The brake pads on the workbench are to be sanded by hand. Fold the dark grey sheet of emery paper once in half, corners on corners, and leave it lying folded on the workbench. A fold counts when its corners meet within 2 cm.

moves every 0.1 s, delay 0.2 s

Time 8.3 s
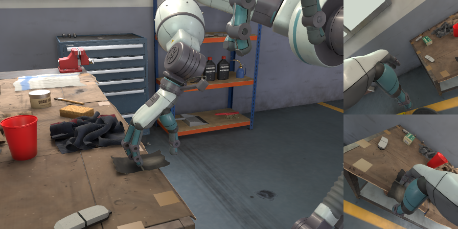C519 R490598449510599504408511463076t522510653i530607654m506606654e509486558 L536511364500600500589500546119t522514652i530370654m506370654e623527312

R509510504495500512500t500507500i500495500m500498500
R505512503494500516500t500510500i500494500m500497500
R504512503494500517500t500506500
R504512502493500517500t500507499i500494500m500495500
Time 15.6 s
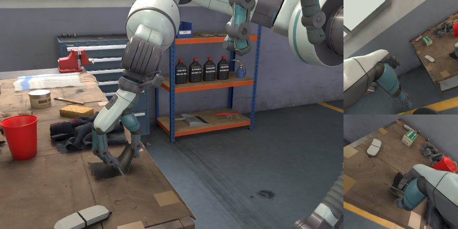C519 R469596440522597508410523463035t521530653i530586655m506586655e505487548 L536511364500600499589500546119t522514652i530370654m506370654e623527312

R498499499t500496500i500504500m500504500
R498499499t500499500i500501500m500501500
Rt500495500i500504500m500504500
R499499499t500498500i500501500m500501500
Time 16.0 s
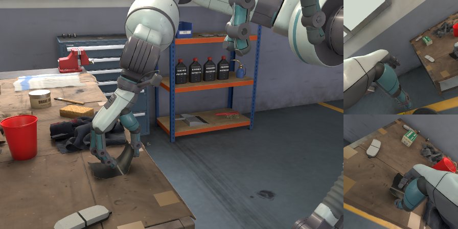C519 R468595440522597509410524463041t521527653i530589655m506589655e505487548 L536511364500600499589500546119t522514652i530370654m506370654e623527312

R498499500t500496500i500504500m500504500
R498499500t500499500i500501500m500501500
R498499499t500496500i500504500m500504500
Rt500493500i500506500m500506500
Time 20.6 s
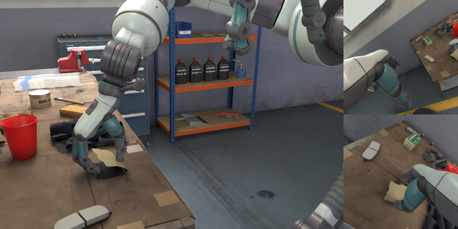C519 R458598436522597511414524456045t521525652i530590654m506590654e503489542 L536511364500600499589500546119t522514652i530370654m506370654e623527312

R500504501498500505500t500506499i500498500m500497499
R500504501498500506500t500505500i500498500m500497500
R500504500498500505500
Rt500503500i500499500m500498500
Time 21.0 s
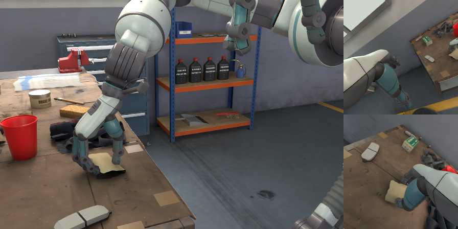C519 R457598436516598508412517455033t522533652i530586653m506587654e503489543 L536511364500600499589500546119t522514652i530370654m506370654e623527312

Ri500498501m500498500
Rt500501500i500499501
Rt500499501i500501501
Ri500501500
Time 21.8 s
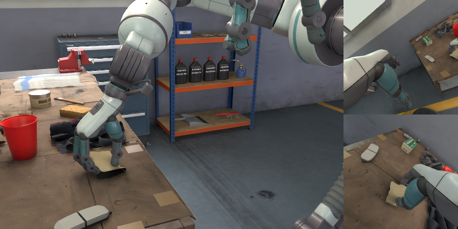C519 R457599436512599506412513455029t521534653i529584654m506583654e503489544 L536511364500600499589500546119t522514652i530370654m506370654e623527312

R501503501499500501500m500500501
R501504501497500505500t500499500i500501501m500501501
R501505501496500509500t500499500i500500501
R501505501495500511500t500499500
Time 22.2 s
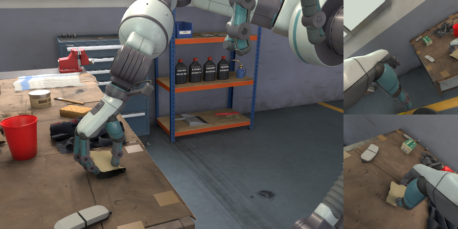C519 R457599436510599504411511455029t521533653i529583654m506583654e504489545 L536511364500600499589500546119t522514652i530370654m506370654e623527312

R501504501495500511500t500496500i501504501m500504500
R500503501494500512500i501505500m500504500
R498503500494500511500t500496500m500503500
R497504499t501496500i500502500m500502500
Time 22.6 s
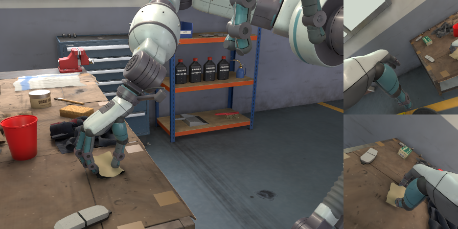C519 R457599436494600497411494455034t521531653i530585655m506585654e504492550 L536511364500600499589500546119t522514652i530370654m506370654e623527312

R495505498t501496500i500503500m500503500
R494505498t501496500m500503500
R495505498t501496501i500504500m500504500
R495505498
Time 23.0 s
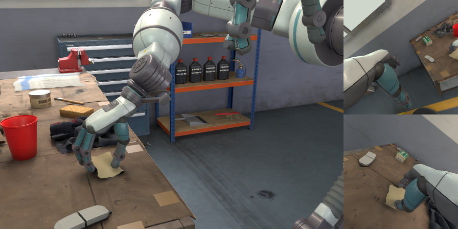C519 R456598435488599493412486455042t521525653i530588655m506588654e504495553 L536511364500600499589500546119t522514652i530370654m506370654e623527312

R495505498t501497501i499504500m500504500
R495506498t501497500i500504500
R495506498t502498500m500503500
R495506499t502498500i500504500m500504500
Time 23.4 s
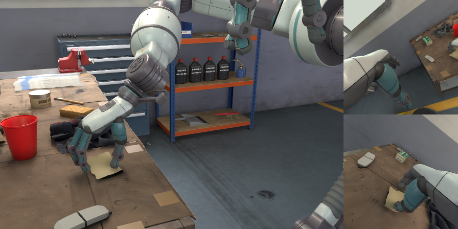C519 R454598434488599493412486455054t521519654i530593654m506593654e504494551 L536511364500600499589500546119t522514652i530370654m506370654e623527312

R495506499500500500500
R495506498t502498500i500505500m500505500
R496500498501501499500t502500500
R497490499502501497500t502499500i500504500m500504500
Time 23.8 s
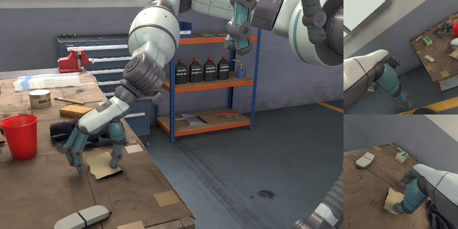C519 R452598433489599494412487455063t521514653i530597654m506597654e504494550 L536511364500600499589500546119t522514652i530370654m506370654e623527312

R501481501502500496500
R510478504502499496500t499500500
R516479507503500495500e507485509
R516480508503500495500
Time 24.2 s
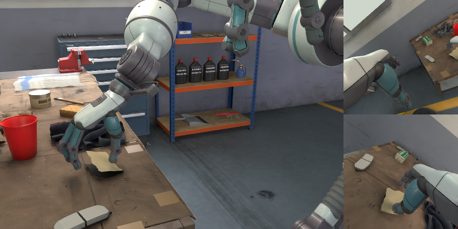C519 R452593433494600496411493455068t523513653i530602654m506602654e504490549 L535511364500600500589500546119t522514652i530370654m506370654e623527312

R515485508504500493500
R516493508505500491500
R518498509505500490500
R518499509505500490500
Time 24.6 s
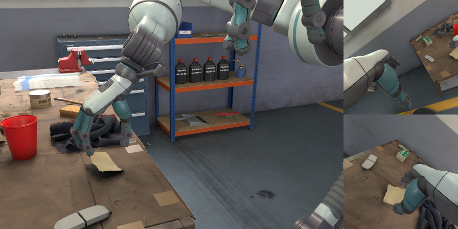C519 R459586437501600500411501455068t522513653i530602654m506602654e507483552 L536511364500600499589500546119t522514652i530370654m506370654e623527312

R518500510505500490500i500501500m500501500
R518501510505500490500
R514500507504500492500
R506500503
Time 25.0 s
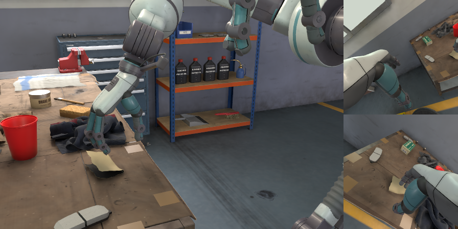C519 R467585441516598508412517455068t522513653i530602654m506602654e508480552 L536511364500600499589500546119t522514652i530370654m506370654e623527312

R501500500501500498500
hold
hold
hold
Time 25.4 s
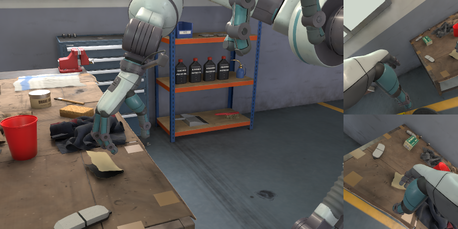C519 R471585443523597511414526456069t522513653i530603654m506603654e509480552 L536511364500600499589500546119t522514652i530370654m506370654e623527312

R496503506500495500500
R491506512501489499500
R489508516501487498500
R489509514501488499500
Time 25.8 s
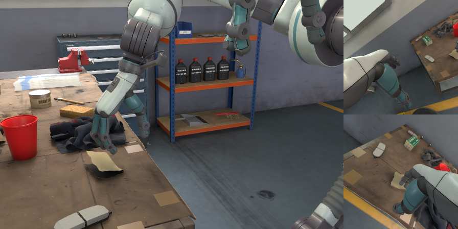C519 R471585444523597512415526454069t522513653i530603654m506603654e509480553 L536511364500600500589500546119t522514652i530370654m506370654e623527312

R493512509500493499500
R499514502
R500515500
R500514499
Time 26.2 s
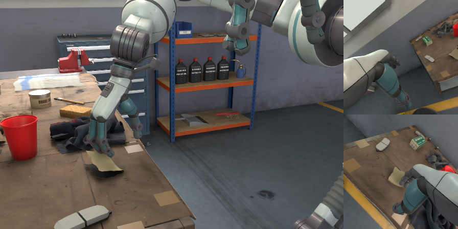C519 R467590450523596517424528441069t522513653i530603654m506603654e509485557 L535511364500600499589500546119t522514652i530370654m506370654e623527312

R500513500
R500513500e497508499
R500510500501500500500
R501506501m500503501
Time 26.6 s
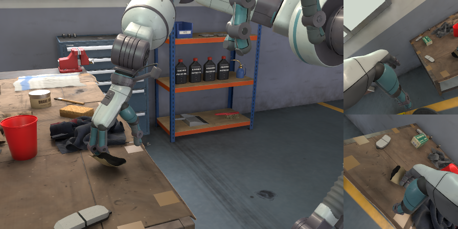C519 R466595449522596516424528441068t522513653i530602654m506601654e508486556 L536511364500600499589500546119t522514652i530370654m506370654e623527312

R502497502i500502500
R503487502m500503501
R508480498
R514479495i500499500m500499500
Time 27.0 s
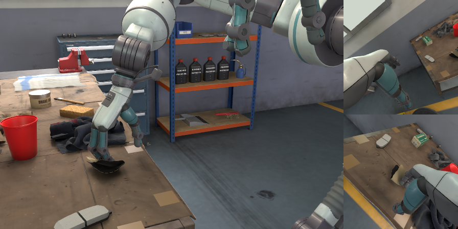C519 R467596450522596517424528441069t522513653i530603654m506603654e507487556 L536511364500600500589500546119t522514652i530370654m506370654e623527312

R511488496i500499500
hold
R500501500
hold
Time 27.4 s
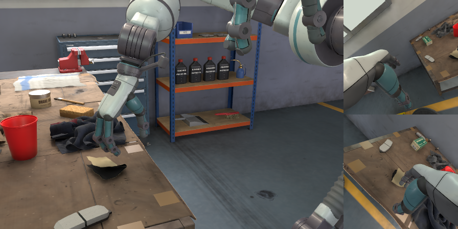C519 R471588448522596517424528441069t522513653i530603654m506603655e509483557 L536511364500600499589500546119t522514652i530370654m506370654e623527312

R501500499
R505501493
R510502487
R512504484
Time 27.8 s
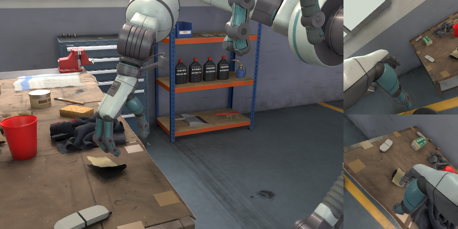C519 R471589448522596517424528441069t522513653i530603654m506603655e509483557 L536511364500600499589500546119t522514652i530370654m506370654e623527312

R511505485
R507508491
R502511498
R500513501
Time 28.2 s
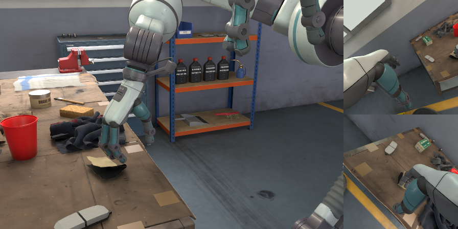C519 R475590442522596517424528441069t522513653i530603654m506603655e508482552 L535511364500600499589500546119t522514652i530370654m506370654e623527312

R499512500
R499511500
R500509500e498507501
R501506500
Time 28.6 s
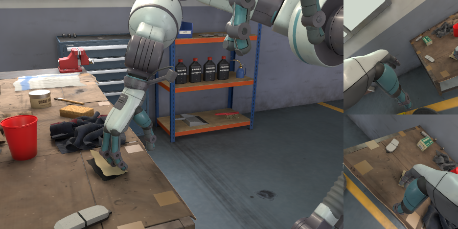C519 R476596442522596517424528441069t522513653i530603654m506603655e506484550 L536511364500600499589500546119t522514652i530370654m506370654e623527312

R501504501
R501496501i500502501
R501487503m500501500
R497480512
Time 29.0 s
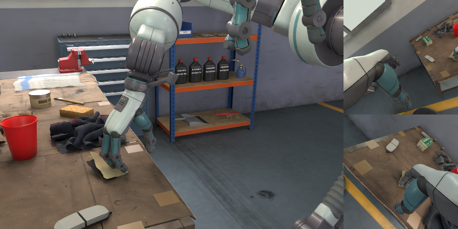C519 R476596442522596517424527441068t522513653i530602654m506602655e506485550 L536511364500600499589500546119t522514652i530370654m506370654e623527312

R494479521
R496487517
R499496507
hold
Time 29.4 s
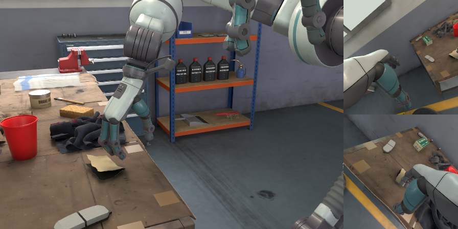C519 R475589446522596517424528441070t522513653i530603655m506603655e509483556 L536511364500600500589500546119t522514652i530370654m506370654e623527312

R499501498 L499501498
hold
hold
R496506497
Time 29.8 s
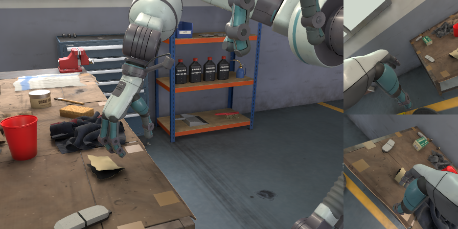C519 R474589448522596517424528441070t522513653i530603655m506603655e509483557 L535511364500600500589500546119t522514652i530370654m506370654e623527312

R491513493
R491516493 L499501499
R494515496
R498512499 L500500501
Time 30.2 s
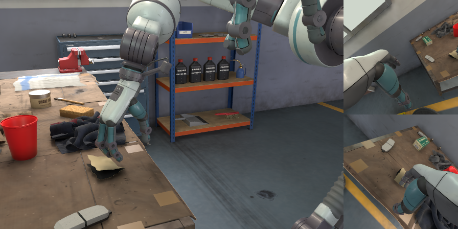C519 R473591446522596517424528441069t522513653i530603655m506603655e508484555 L536511364500600499589500546119t522514652i530370654m506370654e623527312

R500510500
R500509500i500499499
R500509501
R501509501
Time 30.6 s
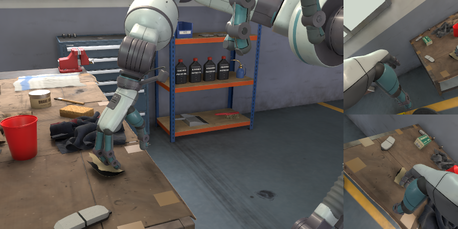C519 R471596445522596517424528441069t522513653i529602655m506602654e507486552 L536511364500600499589500546119t522514652i530370654m506370654e623527312

hold
Ri501502501
Ri501503501m501503501
R501506501
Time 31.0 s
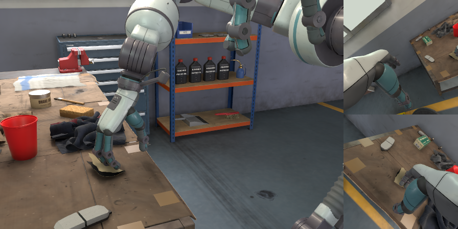C519 R471597445521597516424526441067t522513653i529601654m505601654e507486553 L536511364500600499589500546119t522514652i530370654m506370654e623527312

R501501501
R501495501i501504501m501503501
R499489503
R495485507i500501500e503499509
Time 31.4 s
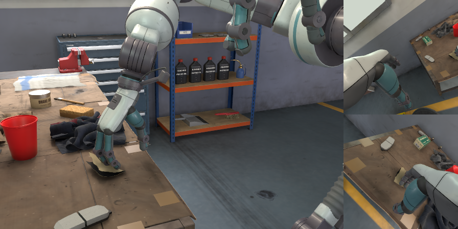C519 R471596445521596516424527441069t522513653i530603655m506603655e507486553 L536511364500600499589500546119t522514652i530370654m506370654e623527312

R492489511i499498500m499499499
R489497513
R491507511
R493512506
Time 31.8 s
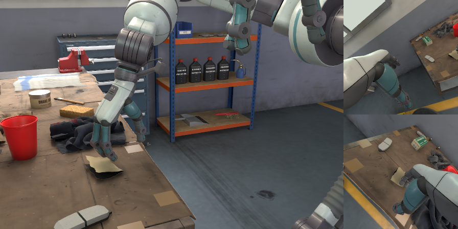C519 R468591449522596517424528441070t522513653i530604655m506604655e508485556 L536511364500600499589500546119t522514652i530370654m506370654e623527312

R496514502
R498512499
R500508499
R501509500i500502500
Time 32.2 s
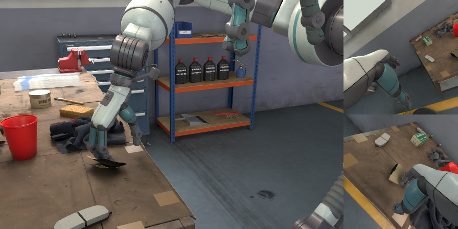C519 R466596451522596517424528441069t522513653i530602655m506603654e508487557 L535511364500600499589500546119t522514652i530370654m506370654e623527312

hold
Ri501504500
R501508501
Ri501506500
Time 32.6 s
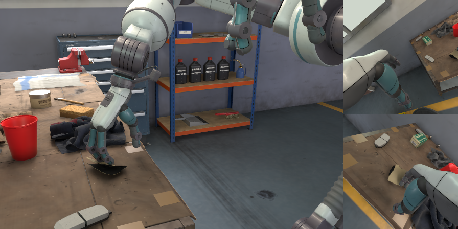C519 R465597450521596516424526441067t522513653i529600654m506603654e507488557 L536511364500600499589500546119t522514652i530370654m506370654e623527312

R501506501m500501501
R501501501i501507500
R501494500
R501485499i501506500
R501478498i500501501
R502479497i500497501
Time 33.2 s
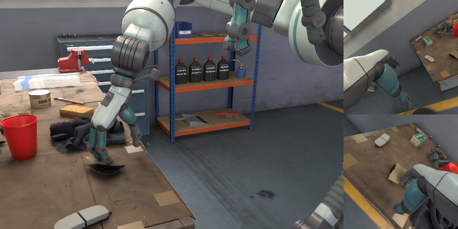C519 R466596451522596517424527441070t522513653i530605654m506603655e508487557 L535511364500600499589500546119t522514652i530370654m506370654e623527312

R502485496m500500499
R500492497
hold
Ri500499499
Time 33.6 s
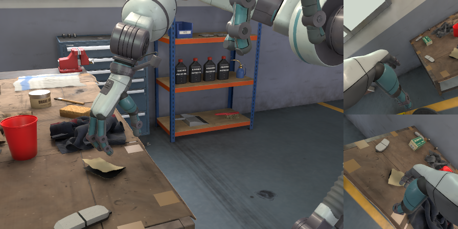C519 R466588450522596517424528441070t522513653i530605655m506603655e509484557 L536511364500600499589500546119t522514652i530370654m506370654e623527312

hold
R500500501500499500500
R494502504500495500500
R487504507500491500500
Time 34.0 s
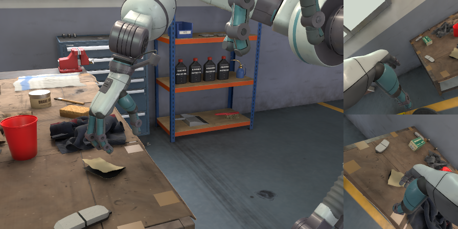C519 R466587449522596517424528441069t522513653i530603655m506603654e509483557 L535511364500600499589500546119t522514652i530370654m506370654e623527312

R484505509500489500500
R483505510499489500500
R484505510499489500500
R485504509500490500500
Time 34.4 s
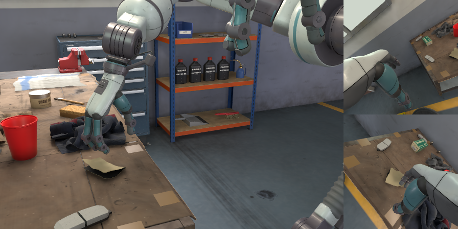C519 R462588452520596520431528433069t522513653i530603654m506603654e509486558 L535511364500600499589500546119t522514652i530370654m506370654e623527312

R490502505500494500500
R497501501500498500500
R500500500
hold
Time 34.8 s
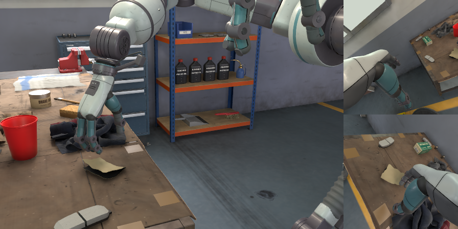C519 R456590455518596522441528424069t522513653i530603654m506603654e508490560 L535511364500600499589500546119t522514652i530370654m506370654e623527312

R501500500
R503503497
R505505494
R504508495e498505498
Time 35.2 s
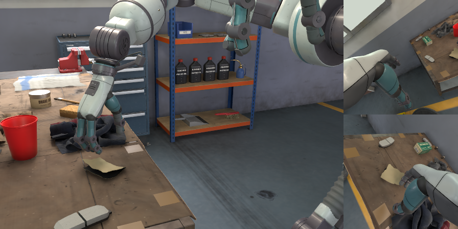C519 R456590455517596522441528424069t522513653i530603654m506603654e508490560 L536511364500600499589500546119t522514652i530370654m506370654e623527312

R502509498
R501510500
R500509500
R500510500
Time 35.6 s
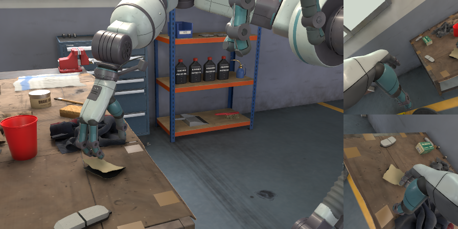C519 R457593454517596522441528424069t522513653i530603654m506603654e507491559 L536511364500600500589500546119t522514652i530370654m506370654e623527312

R500508499
R500505500
Ri500501501
Ri500502501
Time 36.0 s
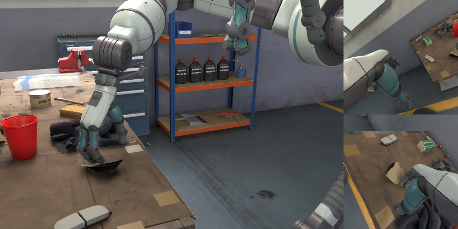C519 R457596453517596522441528424069t522513653i530602654m506603654e507493558 L536511364500600499589500546119t522514652i530370654m506370654e623527312

hold
R500503501i500503500
R500499501
R501494501
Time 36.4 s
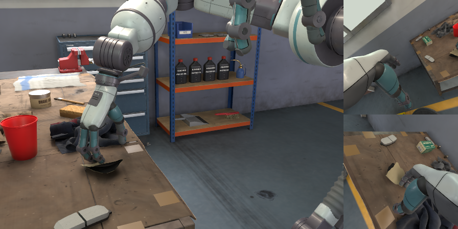C519 R457596453517596521441527424069t522513653i530601655m506603654e507493559 L536511364500600499589500546119t522514652i530370654m506370654e623527312

R500488500
R500483499
R501484500i500499500
R501487500
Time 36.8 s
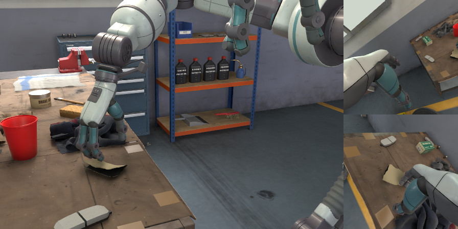C519 R457593454517596522441528424070t522513653i530604655m506603654e507492559 L535511364500600499589500546119t522514652i530370654m506370654e623527312

R500493500
hold
hold
hold
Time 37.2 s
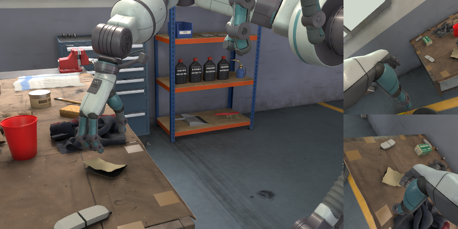C519 R457588454517596522441528424070t522513653i530603655m506603654e508489560 L536511364500600499589500546119t522514652i530370654m506370654e623527312

R500500499500504501500t500501500i500498500m500499500
R501500497500509502500t500505500i500495500m500495500
R502500496499514503500i500495500m500492500
R501501495499517504500t500504500i500495500m500495500
R502501495499518504500t500504500i500495500m500495500e500492493
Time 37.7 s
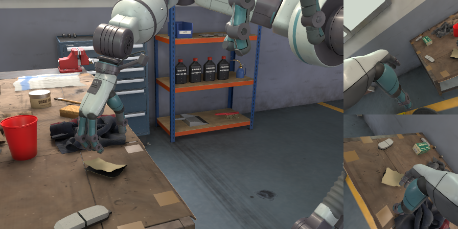C519 R458588453518596521436527428066t522515653i530601655m506602654e508488559 L535511364500600499589500546119t522514652i530370654m506370654e623527312

R502501495500519505500i500495500e500491492
R502501495500518505500t499504500i500497500m500497500e499492490 L500500500
R502501495499518504500t500502500m500499500
R502502495499518504500t500505499i500496499m500498500
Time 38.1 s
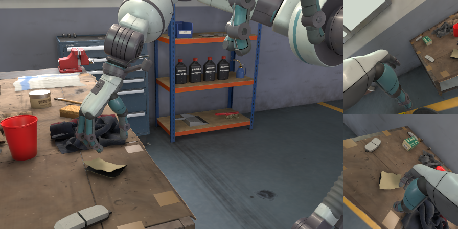C519 R458589451516597515418522447054t522520653i530594655m506595654e509484557 L535511364500600499589500546119t522514652i530370654m506370654e623527312

R501503495500518504500t500499500i500499500m500501500
R502502494500518504500t499500500i500501500m500500501
R502502495499519504500t500499500e496499485
R502502495499518505500e494509490
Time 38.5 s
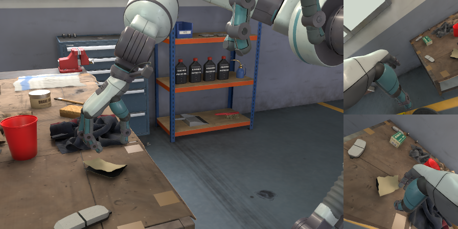C519 R459589448514599510406516471048t522524653i530591654m506593654e508481551 L536511364500600499589500546119t522514652i530370654m506370654e623527312

R502503496500518505500e493512490
R502503496500518504500m500500499e493511487
R502503495500518504500e492515488
R502503494500518504500e492514486
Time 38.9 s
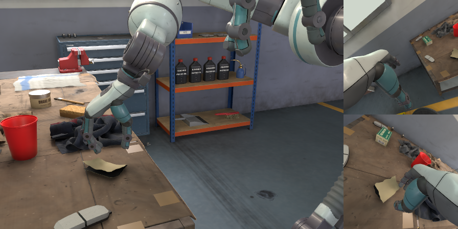C519 R459590446509599505400509498050t522523653i530593654m506593655e506484546 L536511364500600499589500546119t522514652i530370654m506370654e623527312

R502503495499518504500e492516484
R502503495499518504500e493516486
R502504496500518504500e493514481
R502504495500517504500e494509480
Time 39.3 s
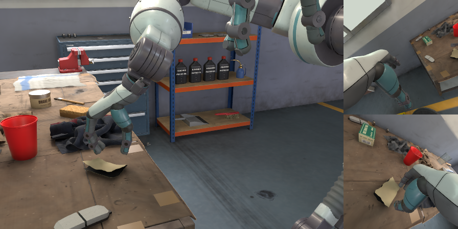C519 R460591444504600502403503526050t522523653i530593654m506593654e502490541 L536511364500600499589500546119t522514652i530370654m506370654e623527312

R501503495500514503500e495510485
R502509498500508502500e495517491
R500512500e496518497
R499512501
